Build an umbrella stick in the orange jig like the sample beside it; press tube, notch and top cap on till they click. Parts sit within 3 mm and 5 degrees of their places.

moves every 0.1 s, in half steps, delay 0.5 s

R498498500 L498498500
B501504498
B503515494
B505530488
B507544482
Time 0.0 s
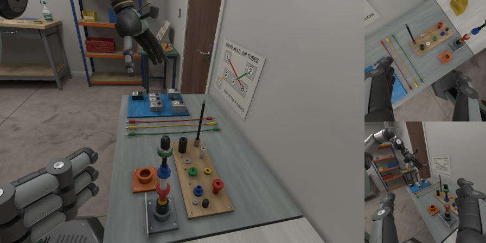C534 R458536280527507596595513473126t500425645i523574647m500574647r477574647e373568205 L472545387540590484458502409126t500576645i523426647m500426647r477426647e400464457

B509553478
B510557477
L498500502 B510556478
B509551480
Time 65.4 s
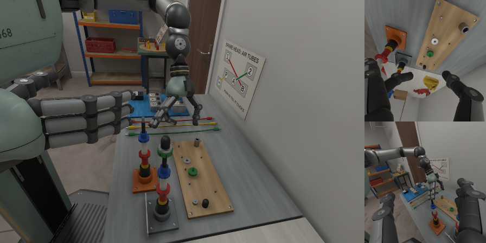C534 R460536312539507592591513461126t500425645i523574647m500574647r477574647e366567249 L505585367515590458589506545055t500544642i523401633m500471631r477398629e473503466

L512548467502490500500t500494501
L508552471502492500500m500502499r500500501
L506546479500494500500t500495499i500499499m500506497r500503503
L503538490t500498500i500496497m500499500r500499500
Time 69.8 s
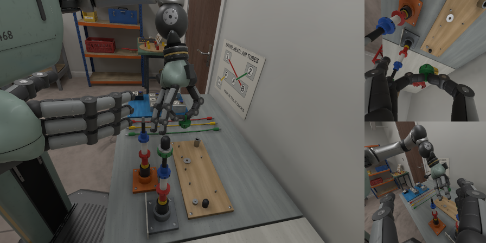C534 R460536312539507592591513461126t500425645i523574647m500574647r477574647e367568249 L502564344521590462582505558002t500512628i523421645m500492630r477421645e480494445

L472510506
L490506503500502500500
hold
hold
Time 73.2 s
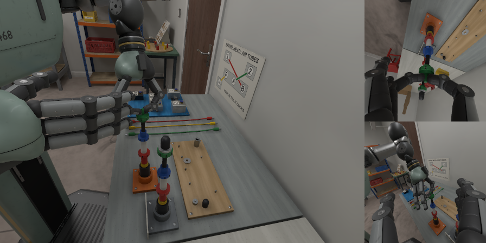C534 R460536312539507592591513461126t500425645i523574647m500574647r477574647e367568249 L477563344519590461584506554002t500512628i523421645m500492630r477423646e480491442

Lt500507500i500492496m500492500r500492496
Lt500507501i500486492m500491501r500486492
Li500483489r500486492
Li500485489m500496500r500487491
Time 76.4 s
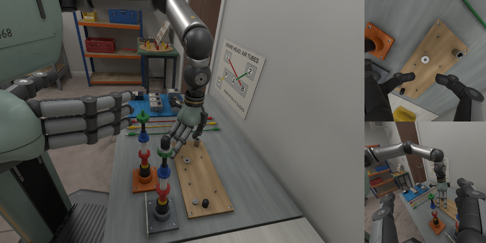C534 R460535312539507592591513461126t500425645i523574647m500574647r477574647e366567249 L511604367501600498569501572037t500528629i523398629m500473631r477397629e483500432

L496498502500498500500
L498498502
hold
hold
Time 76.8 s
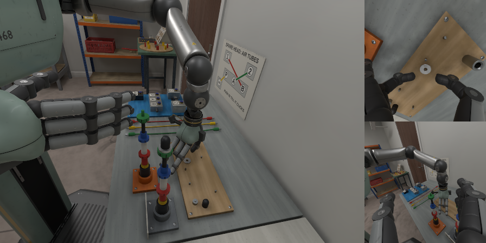C534 R460536312539507592591513461126t500425645i523574647m500574647r477574647e367568249 L511618367500600500568500573037t500528629i523398629m500473631r477397629e483510425

L500508500
L502518500500502500500
L502522500
L500522500
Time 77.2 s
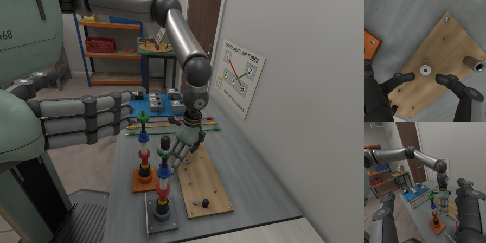C534 R460536312539507592591513461126t500425645i523574647m500574647r477574647e367568249 L511618367500600500568500574037t500528629i523398629m500473631r477397629e483511425

L500518502
L498512502
L498506502
hold
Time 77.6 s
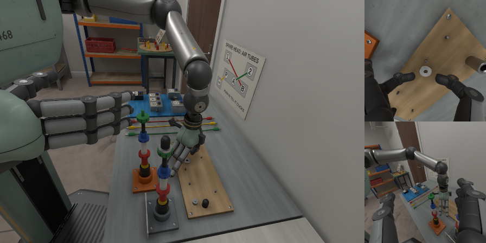C534 R460536312539507592591513461126t500425645i523574647m500574647r477574647e367568249 L511621366500600500568500573037t500528629i523398629m500473631r477397629e483512424

hold
Lt500496500m500502500
Lt500493500m500505500
Lt500494500
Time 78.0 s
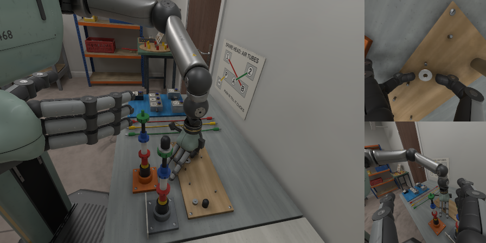C534 R460536312539507592591513461126t500425645i523574647m500574647r477574647e367568249 L512625366500600500568500573037t500528629i523398629m500473631r477397629e483515423

Lm500505500
Lm500505500
Lt500498500m500505500
Lt500498500m500505500
Lt500499500m500502500
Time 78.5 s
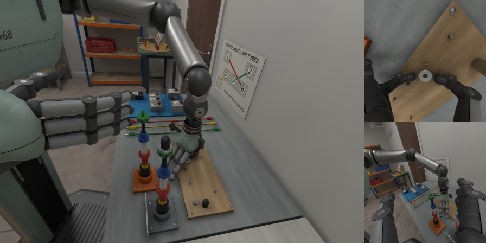C534 R460536312539507592591513461126t500425645i523574647m500574647r477574647e367568249 L512625366500600500568500573031t500525629i523398629m500476631r477397629e483515423

Lt500500499i500501501m500503499r500501501
Lt500498498i500504504m500505497r500503503
Li500506505r500505504
Lt500496498i500506505m500505498r500505504
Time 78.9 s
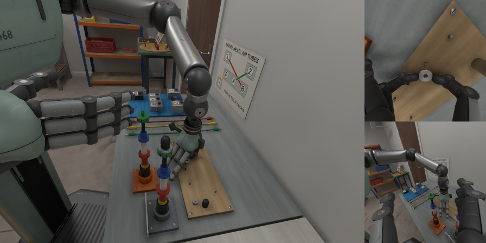C534 R460536312539507592591513461126t500425645i523574647m500574647r477574647e367568249 L512625366500600500568500573023t500522629i523398629m500481631r477397629e483515423

Li500505504r500504504
Li500506505m500506498r500506505
Lt500495498i500507505m500507497r500506505
L498498502i500505504m500508497
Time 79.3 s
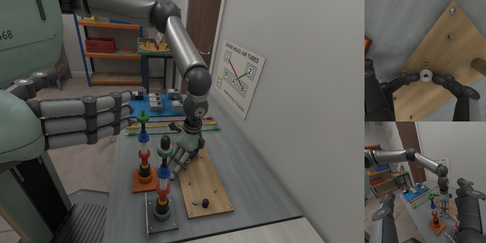C534 R460536312539507592591513461126t500425645i523574647m500574647r477574647e367568249 L512625366500600500568500573021t500522629i523399631m500483630r477399631e483515423

L498492502
L498484502t500494498i500503502m500509497r500503502
L498474500i500501501m500509496
L498466500
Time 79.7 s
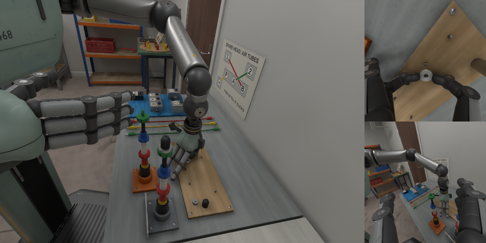C534 R460536312539507592591513461126t500425645i523574647m500574647r477574647e367568249 L512625366500600500568500573021t500522629i523406636m500483630r477405636e483515423

L498446500r500502501
L500424498e502452506
L500412494t500494497r500503502e502442504
L501410488r500504502
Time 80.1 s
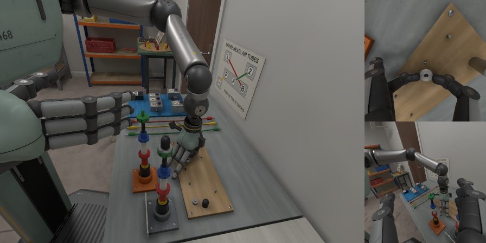C534 R460536312539507592591513461126t500425645i523574647m500574647r477574647e367568249 L512623366500600500568500573021t500522629i523411640m500483631r477410639e483514423

L501408484500500500500e495436490
L498408480e493430483
L496408478r500503501e490434479
L492408475e486430475
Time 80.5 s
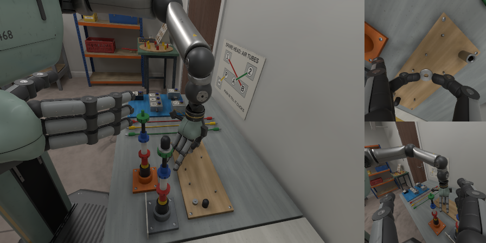C534 R460536312539507592591513461126t500425645i523574647m500574647r477574647e367568249 L512610365500600500568500573021t500521629i523411640m500483631r477412640e484507425

L488412475r500504502e482430473
L482410473r500504502e476426472
L472414472e476436476
L462418473e472436480
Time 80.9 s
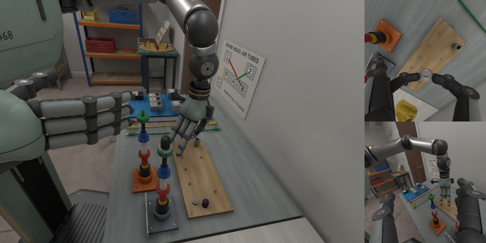C534 R460535312539507592591513461126t500425645i523574647m500574647r477574647e367568249 L512590361500600500568500573021t500521629i523412640m500483631r477416643e483493424

L450428474e471440484
L436442475e477456490
L422456478e484470495
L416472482
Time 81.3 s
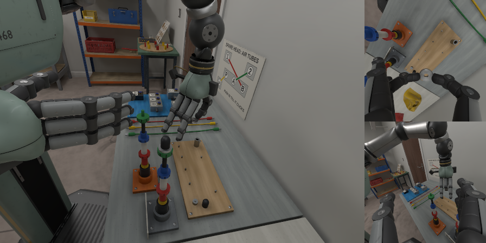C534 R460536312539507592591513461126t500425645i523574647m500574647r477574647e367568249 L510570355500600500568500573021t500521629i523412640m500483631r477421645e479477419

L413488485
L417502488
L439514493
L460518497
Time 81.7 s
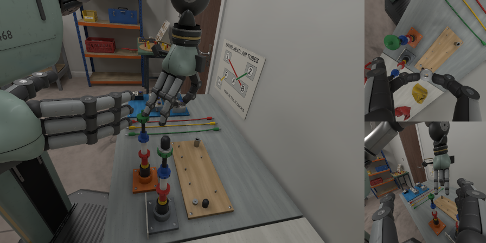C534 R460535312538507592591513461126t500425645i523574647m500574647r477574647e367568249 L498556348500600500568500573021t500521629i523412640m500483631r477422645e473464417

L482512499
L494504502
hold
hold
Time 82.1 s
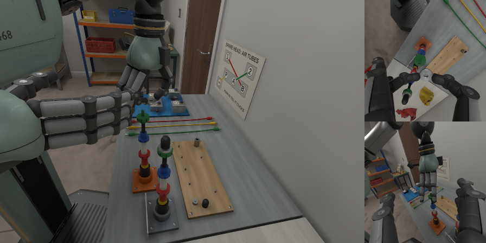C534 R460536312539507592591513461126t500425645i523574647m500574647r477574647e367568249 L480554345500600500568500573021t500521629i523412640m500483631r477422645e471462416

L498508502498500500500
L498518502
L498522502
L498520502
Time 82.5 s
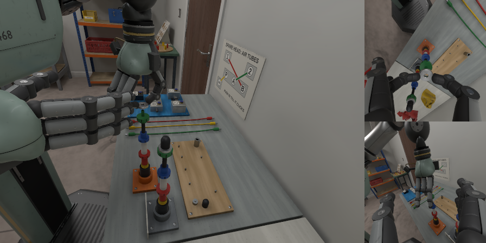C534 R460536312539507592591513461126t500425645i523574647m500574647r477574647e367568249 L477557344500600500568500573021t500521629i523412640m500483631r477422645e472463416

L496518502
L496516502
L498510502
L498504502t500495498i500499500m500507497e500498498
